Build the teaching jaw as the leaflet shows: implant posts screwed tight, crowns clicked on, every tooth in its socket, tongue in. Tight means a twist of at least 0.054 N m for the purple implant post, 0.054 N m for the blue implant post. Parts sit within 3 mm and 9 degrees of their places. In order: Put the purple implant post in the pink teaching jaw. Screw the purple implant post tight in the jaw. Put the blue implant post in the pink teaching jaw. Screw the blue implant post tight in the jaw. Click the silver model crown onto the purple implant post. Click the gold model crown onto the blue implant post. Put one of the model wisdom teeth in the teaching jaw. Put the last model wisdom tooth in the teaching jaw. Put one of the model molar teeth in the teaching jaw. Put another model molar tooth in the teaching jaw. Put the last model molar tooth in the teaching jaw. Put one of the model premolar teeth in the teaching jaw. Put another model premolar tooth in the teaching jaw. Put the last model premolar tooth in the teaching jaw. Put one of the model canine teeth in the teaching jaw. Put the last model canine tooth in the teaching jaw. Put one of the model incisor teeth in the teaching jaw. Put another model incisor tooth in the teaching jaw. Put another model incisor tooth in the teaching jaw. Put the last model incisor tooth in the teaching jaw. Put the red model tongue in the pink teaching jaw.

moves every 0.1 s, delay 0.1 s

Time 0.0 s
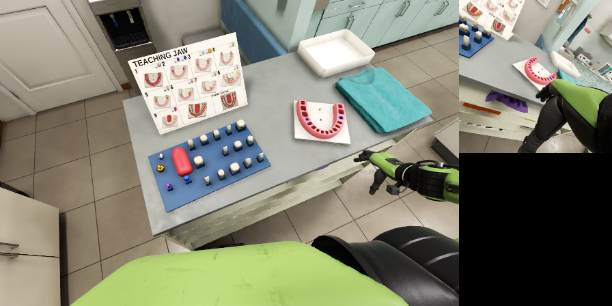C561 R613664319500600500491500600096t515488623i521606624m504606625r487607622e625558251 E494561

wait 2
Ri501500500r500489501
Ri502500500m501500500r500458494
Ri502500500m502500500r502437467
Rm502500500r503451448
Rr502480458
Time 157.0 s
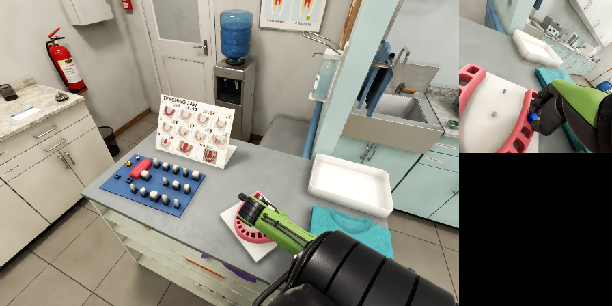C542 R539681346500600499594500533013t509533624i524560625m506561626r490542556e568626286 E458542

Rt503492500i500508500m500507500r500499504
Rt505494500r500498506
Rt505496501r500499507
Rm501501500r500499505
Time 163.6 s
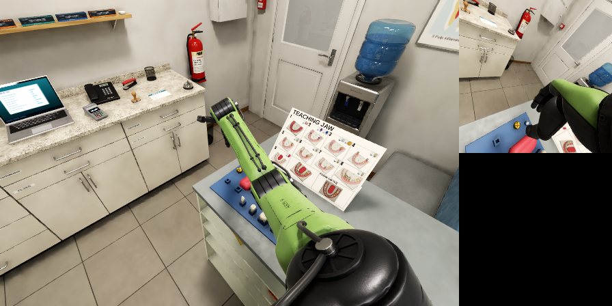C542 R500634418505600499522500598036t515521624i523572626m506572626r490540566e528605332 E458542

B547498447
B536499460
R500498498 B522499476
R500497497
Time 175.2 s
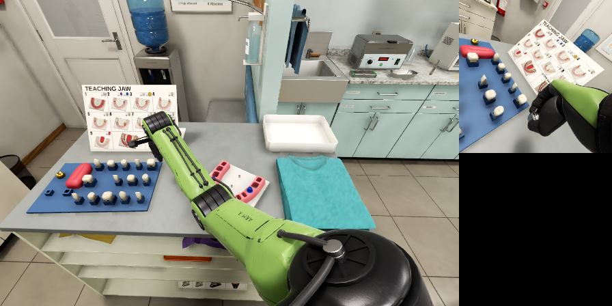C542 R433634395500600500451500587013t515532624i523559625m506560625r490543556e486606321 E458542

R498501500 B458504450
B465503459
R498500500 B473503469
B482502479
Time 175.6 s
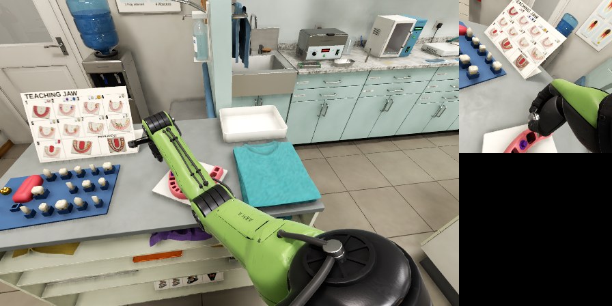C542 R433634394500600500451500587013t514532624i523559625m506560625r489543556e488606321 E458542

R497501501 B490502490
R496502501500499499500
hold
hold
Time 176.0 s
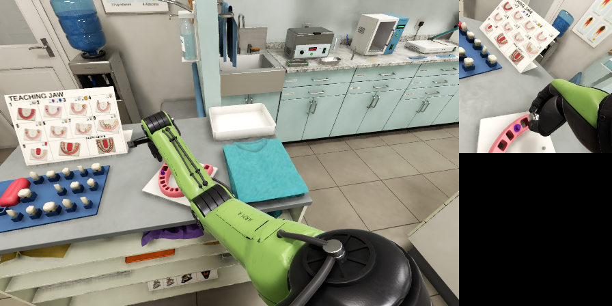C542 R433634394501600500450500587013t514532624i523559625m506560625r489543556e491606319 E458542

hold
hold
hold
hold
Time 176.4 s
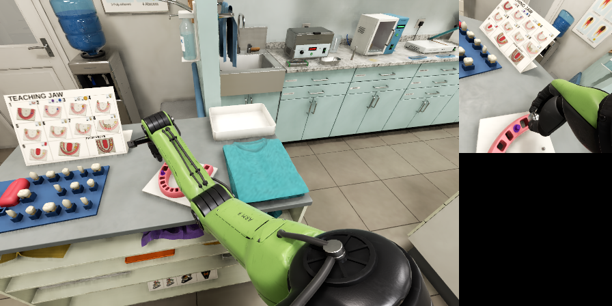C542 R433634394501600500450500587013t514532624i523559625m506560625r489543556e490606320 E458542

hold
hold
Rt502514496
R500506498 B500500500
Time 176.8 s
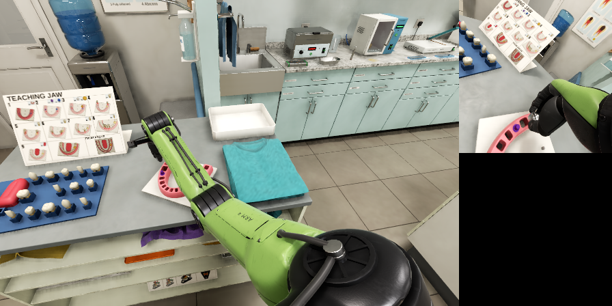C542 R433634394501600500450500587013t514532624i523559625m506560625r489543556e491606320 E458542

R499519496500500501500
R498528495
R499530496499500501500
R499524498
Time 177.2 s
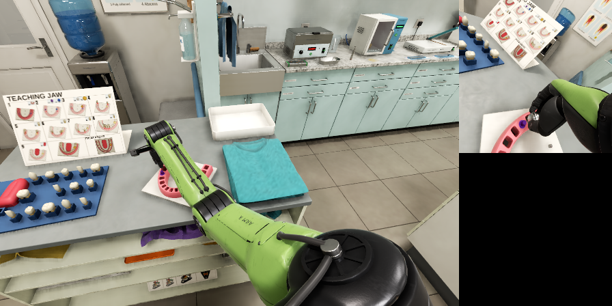C542 R433644393500600500450500587013t514531624i523559625m506560625r489543556e492609317 E458542

R500512499
hold
hold
hold
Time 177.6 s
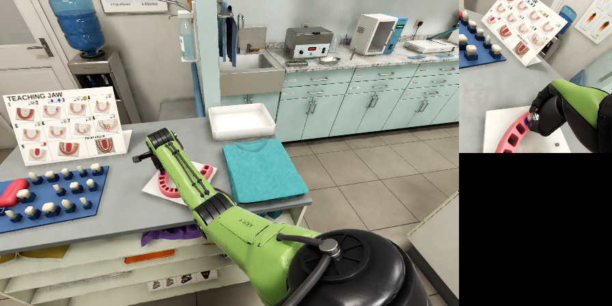C542 R433647392500600499450500587013t514531624i523559625m506560625r489543556e492610316 E458542

R500500500
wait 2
R500503500t503517494i499491497m500492496
R500506500t504524491i498488496m500489495
R500508500t504525491i498487496m500488495
R500507499i498486495
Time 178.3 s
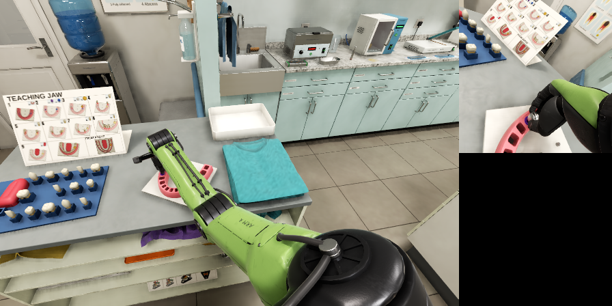C542 R433649393500600499450500587012t515532624i523559625m506560625r489543556e492610316 E458542

R500507499
R500507500
R500507500
R500508500
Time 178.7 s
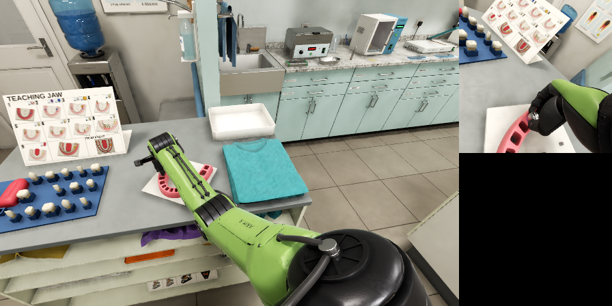C542 R432651393499600500450500587012t515532624i525559625m507560625r489543556e492611316 E458542

R500509500
hold
hold
Rt503519493i497490496m499491496
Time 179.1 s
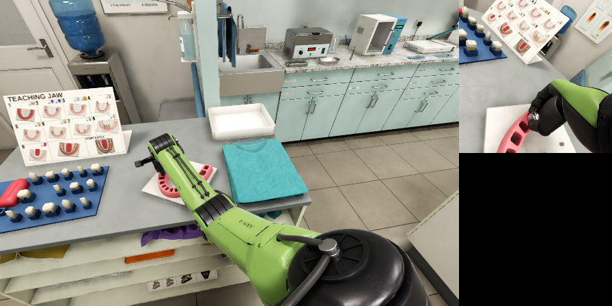C542 R432652393499600500450499587012t515532624i524558625m506559625r489543556e492611317 E458542

R500507499t503515495i497492497m500493497
R500505500t503512496i498494498m500495498
R500503500t503510498i499495499m500496499
R500501500t502509498i499496499m500497499
R500499500t502508498i499496499m500498499
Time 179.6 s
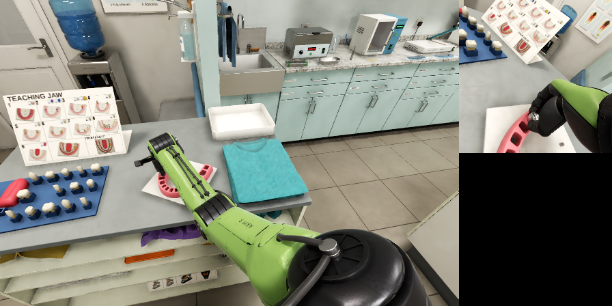C542 R432652393499600500450500587014t515531624i523559626m507560625r489543556e492611316 E458542

R500497500i499497499r500499501
R499495501t502507498i500497499r500499502
hold
Rt502506499r500499502
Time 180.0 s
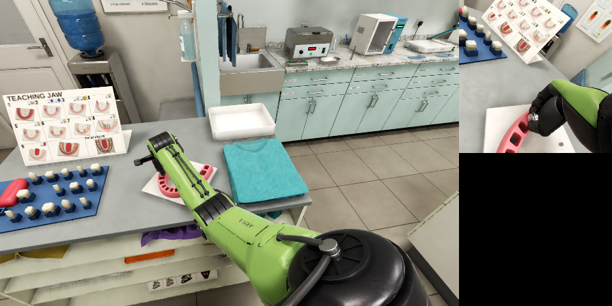C542 R432651393500600499450501587015t515530624i524559626m507560625r490542557e492610316 E458542

Rm500498500
Ri499498499r500499502
hold
R500500500
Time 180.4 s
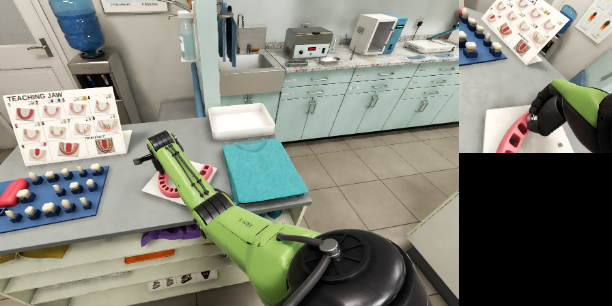C542 R432650393499600499450500587014t516530625i523558625m507559626r490541559e492610317 E458542

Ri500499500
Rt500506499
Rt500504499i500499500
Rt500501500m500499500
Rt500499500i500501500m500501500
Rt500498500i500502500m500502500
Rt500497500i500504500m500504500
Rt500496500i500505500m500505500
Rt500490500i500513500m500513500r500499503
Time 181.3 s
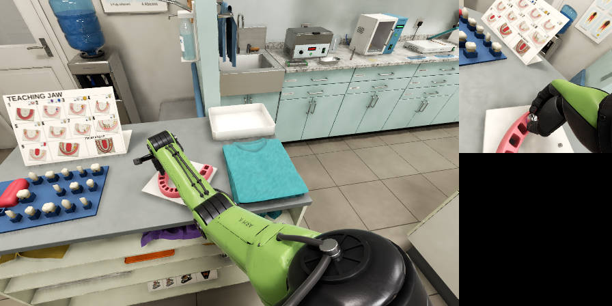C542 R432650393499600499450500587020t515527625i523561625m507563626r490541560e492610316 E458542

Rt500490499i500514500m500513499r500499505
Rt500493499
Rr500500503
hold
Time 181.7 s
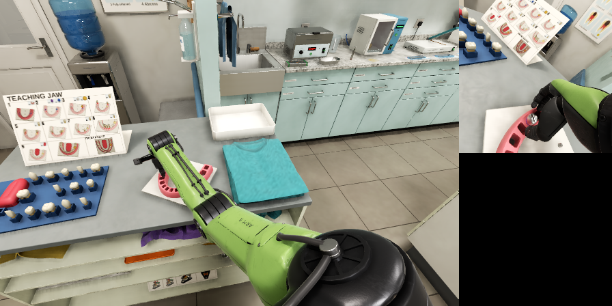C542 R432650393500600499450500587044t515517624i523575625m507576625r490540564e492610316 E458542

hold
hold
Rr500500501
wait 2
R500498500
R500493500t500501500
R500485500
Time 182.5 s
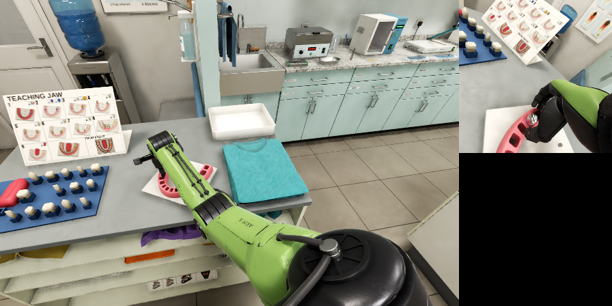C542 R432650393500600499450501587045t515517624i523576625m507576625r490540566e492610317 E458542

R500475500
R503469502500501500500
R515470510500504499500
R529477520501507498500
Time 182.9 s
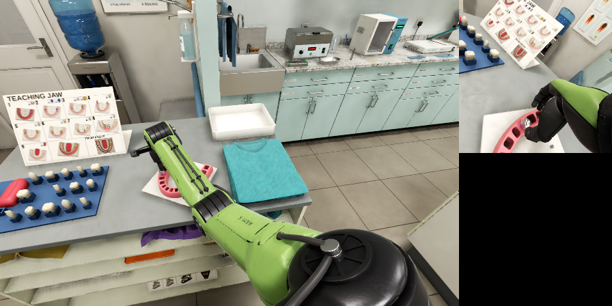C542 R434639394500600500452500587044t515517624i523576625m507576625r490540566e492607319 E458542

R539487526501510498500
R542496527501511498500
R538500523501509498500
R530500518501507498500
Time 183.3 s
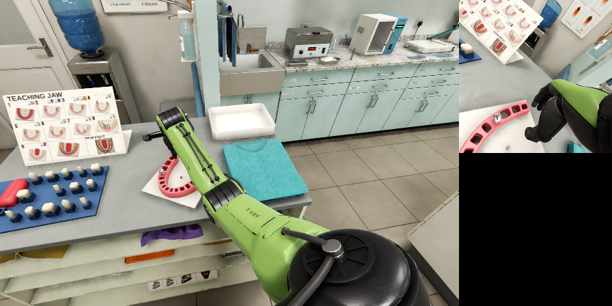C542 R450634404503600501465500594044t515517624i523576625m507576625r490540566e500606325 E458542

R517500510
hold
R501500500500500500500
R501500500
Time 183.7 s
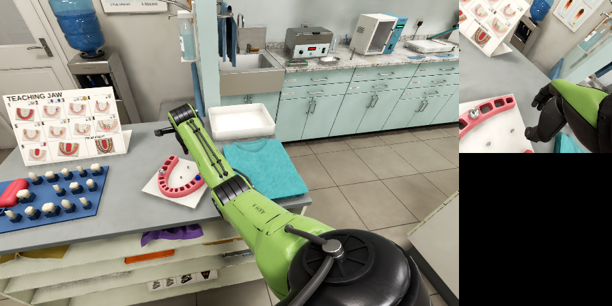C542 R456634408504600502469500595044t515517624i523576625m507576625r490540566e502605326 E458542

B501500501
R501500500500500500500 B505500507
R500500500 B514500517
B525501529
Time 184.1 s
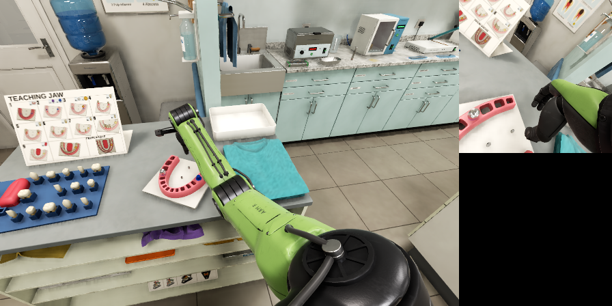C542 R456634408504600502469500595044t515517624i523576625m507576625r490540566e502605326 E458542

R495502502 B536501540
R495503502 B544502550
B552502559
R499500499 B557503567
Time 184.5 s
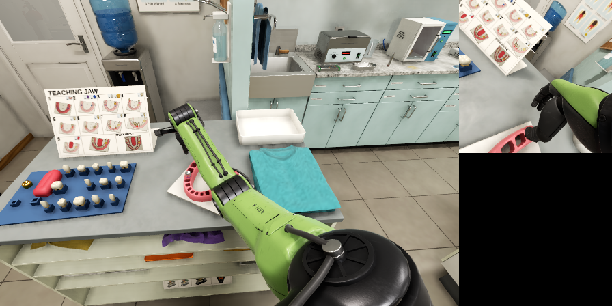C542 R455634408504600502469500595044t515517624i523576625m507576625r490540566e502605326 E458542

B561504573
R497500499 B564504577
B565504575
B563504575
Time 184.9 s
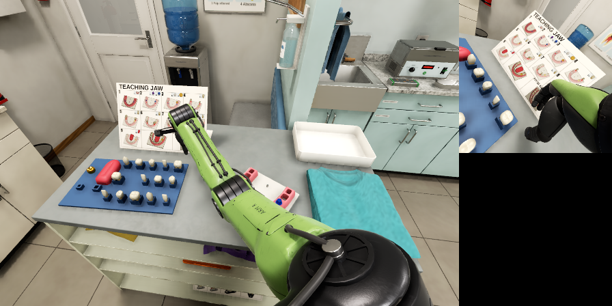C542 R455634408504600501469500595044t515517624i523576625m507576625r490540566e496605328 E458542

B560504573
B556504567
R500499499 B549503558
R501499499 B541502548
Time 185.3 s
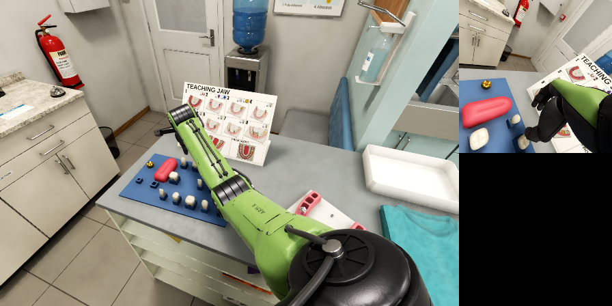C542 R456634408504600501469500595044t515517624i523576625m507576625r490540566e499605327 E458542

B532502537
B523501526
R502498498 B512501513
R503498499
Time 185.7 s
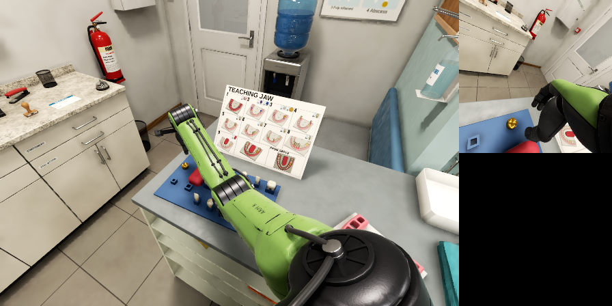C542 R456634408505600501469500595044t515517624i523576625m507576625r490540566e503605326 E458542

hold
hold
hold
hold
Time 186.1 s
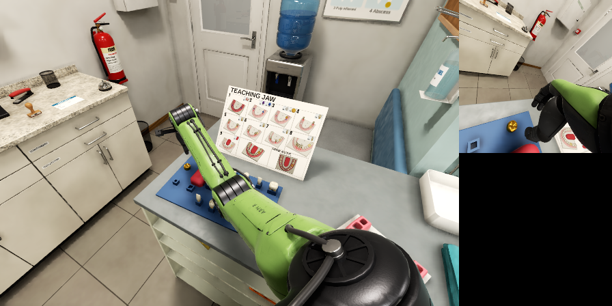C542 R456634408504600502469500595044t515517624i523576625m507576625r490540566e502605326 E458542

hold
hold
hold
R498522499500500501500 B500500500
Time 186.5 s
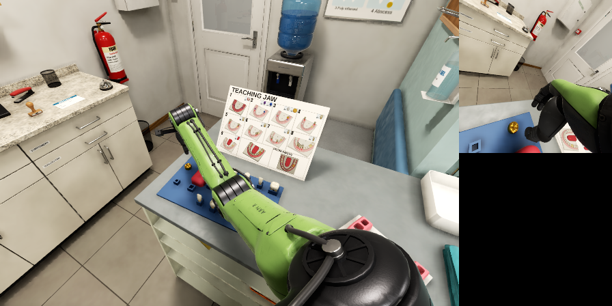C542 R456634408504600502469500595044t515517624i523576625m507576625r490540566e502605326 E458542

R496544499499500502500
R497551499
R498543500500500502500
R500526499
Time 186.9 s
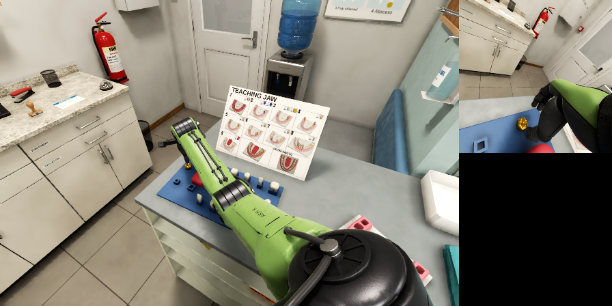C542 R455651408503600500469500595044t515517624i523576625m507576625r490540566e502608323 E458542

R500508499
hold
hold
hold
R501506501
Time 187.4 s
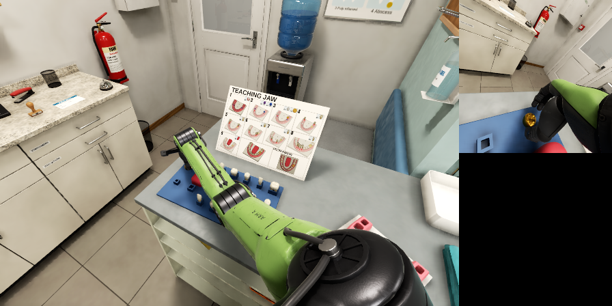C542 R455655408502600501470500595044t515517624i523576625m507576625r490540566e503609323 E458542

R502511501
R501512501
R501510500
R500505500
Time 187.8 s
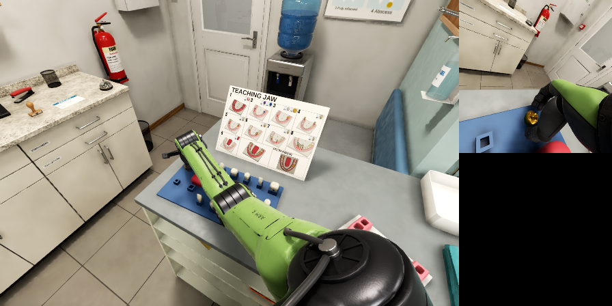C542 R455659408502600501469500595044t515517624i523576625m507576625r490540566e502609323 E458542

hold
hold
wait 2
Rt500505500i500495500m499495500
hold
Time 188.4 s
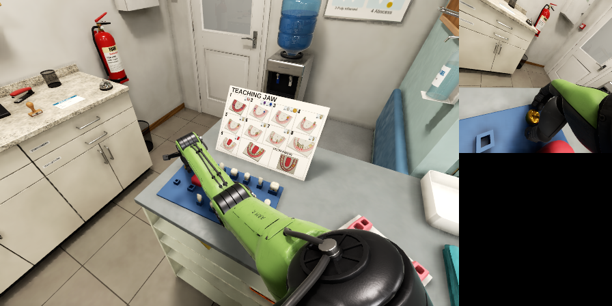C542 R455660408502600501469500595044t515518624i523576625m507576625r490540566e502609323 E458542

Ri500495500m500495500
Rt500503500i500495500m500496500
Rt500503500i500495500m500496500
Rt500503500i500495500m500496500
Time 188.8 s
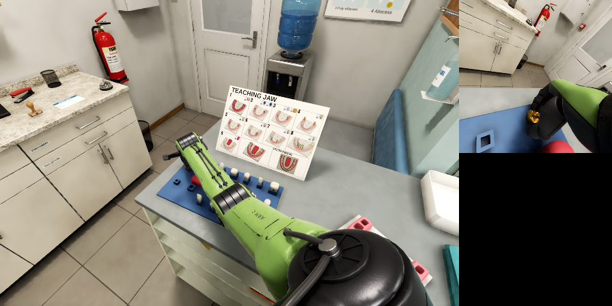C542 R455660408502600501469500595030t515523624i523568625m506569625r490540566e502609323 E458542

Rt500503500i500495500m500496500
Rt500504500i500495500m500496500
Rt500499500i500500499m500496500
Ri500501499m500498500
Rt500506499i500496499m500499499r500500499
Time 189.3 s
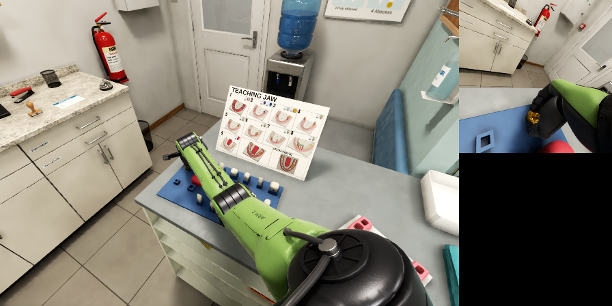C542 R455660408502600501469500595026t515524624i524565626m506565625r490540566e502609323 E458542

Rt501513498i499493499m500497499r500500497
Rt500510498i499494499m500498499
Rt501509498i499494499m500497499r500500497
R499497500t501510498m500496499r500500497
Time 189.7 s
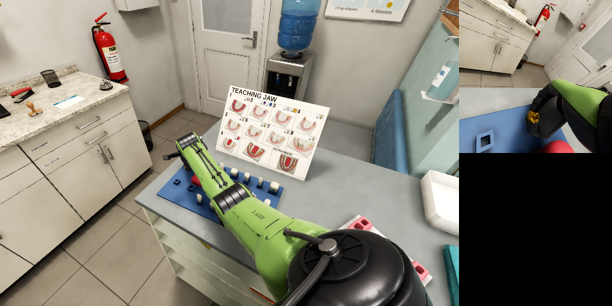C542 R455660408502600501469500595024t515526624i524564625m506565625r490540563e502609323 E458542

R499491500m500496498
R499482500r500501497
R500474500500500499500
R500467500r500501497
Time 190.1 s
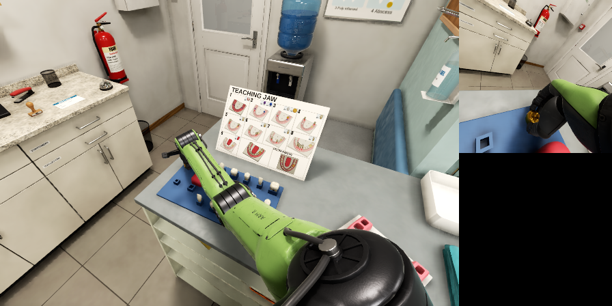C542 R455655408502600501470500595024t515526624i524564626m506564625r490541560e503609323 E458542

R500461500500500499500
R500460500500500499500m500497499r500501498
R500464500
R500475500
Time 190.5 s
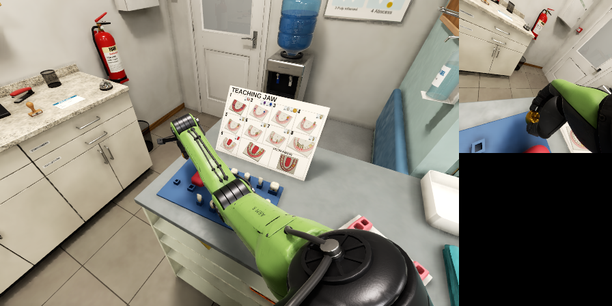C542 R455641408503600501470500595024t515526624i524564626m506564625r490542557e502606325 E458542

R500489500i499493498r500501499
hold
hold
R516499501500506500500
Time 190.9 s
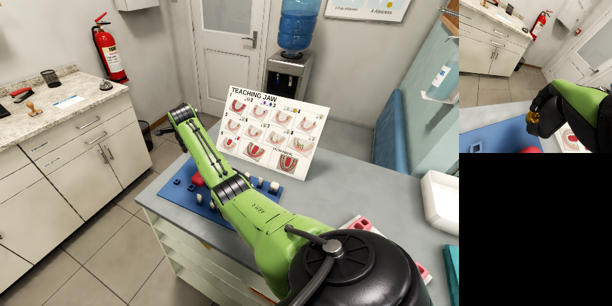C542 R455634408504600501470500595024t515526624i524564626m506564625r489543556e502605326 E458542

R533499503499512501500
R544500504499516501500
R546500503500517501500
R542501502500515500500
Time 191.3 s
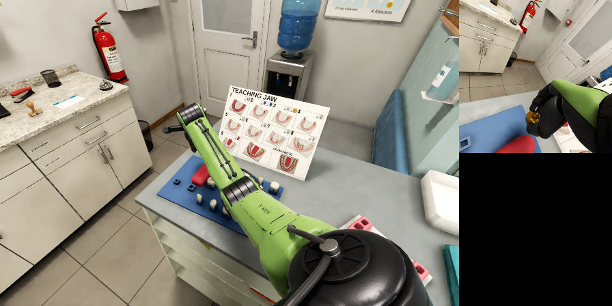C542 R467634409503600500484500599024t515526624i524564626m506564625r489543556e509607327 E458542

R534500501500512500500
R519499501500507500500
hold
R501500500
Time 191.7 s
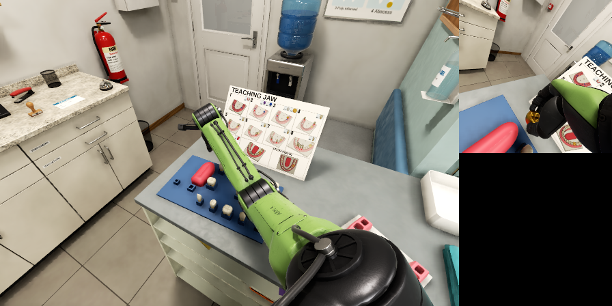C542 R481634410502600500503500600024t515526624i524564626m506564625r489543556e518609327 E458542

hold
hold
hold
Rt502511497 B498500497
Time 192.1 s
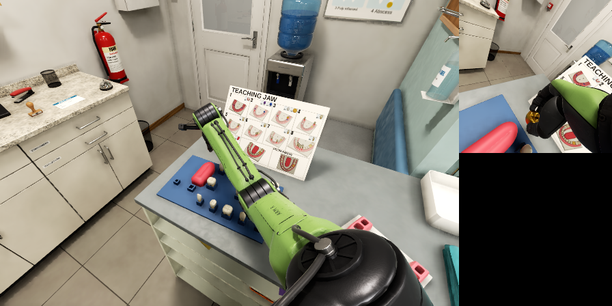C542 R481634410502600500503500600024t515526624i524564626m506564625r489543556e518609327 E458542

Ri499492497 B493500489
B485500478
Rm500496499 B477501467
R504498498t501512497 B470501456
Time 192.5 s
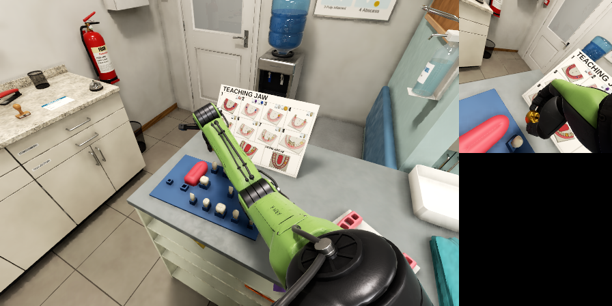C542 R482634410503600500503500600023t516526624i524564625m506564625r489543556e519609326 E458542

Ri498492498 B464502448
B458502439
B453503433
R501498498501500500500t502513497 B450503428
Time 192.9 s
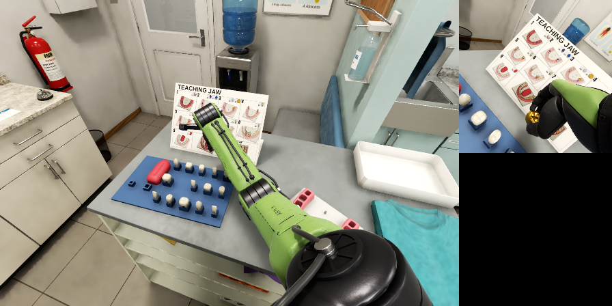C542 R482634410503600500503500600023t515526624i524564625m506564625r489543556e515609329 E458542

B448504424
R501499499 B447504422
Ri499491498m500495499 B448504423
B449504426
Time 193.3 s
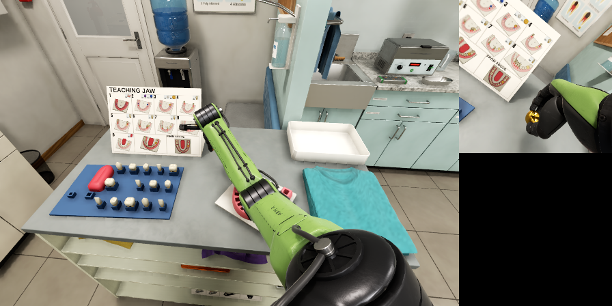C542 R482634410503600500503500600023t516526624i524564625m506564625r489543556e513609329 E458542

B452503430
R499499499 B456503437
B461503442
R498500500 B467502451
